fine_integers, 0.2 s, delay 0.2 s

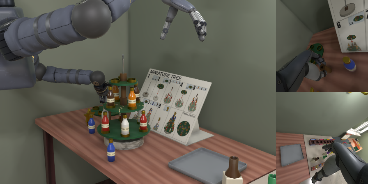R 554 -356 1295, 0 0 -100, 90 -45 0, 96, tips 15 -12 123, 21 106 124, 4 106 125, -13 107 122, -28 104 102. L 515 347 844, 0 0 -100, -58 -82 0, 17, tips 14 -30 125, 25 -62 126, 6 -63 125, -10 -43 56, -22 -42 51. Base. Camera 34 -1324 1409, 35 90 -26, 93 -36 0
55412,-35614,129451,-26673,-16529,40,9600,1495,-1206,12306,2111,10566,12424,395,10634,12532,-1254,10670,12162,-2815,10437,10222,51471,34651,84385,29948,-9473,51,1729,1401,-3004,12515,2489,-6180,12591,627,-6286,12548,-978,-4282,5556,-2220,-4221,5071,0,0,0

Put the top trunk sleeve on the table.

55445,-35602,129443,-26672,-16529,45,9600,1492,-1200,12307,2112,10562,12425,393,10631,12533,-1256,10666,12164,-2815,10434,10224,51406,33947,87619,29720,-9985,176,3813,1521,-1831,12513,2433,-7450,12581,629,-7552,12523,-978,-4132,5956,-2170,-4021,5271,0,0,0
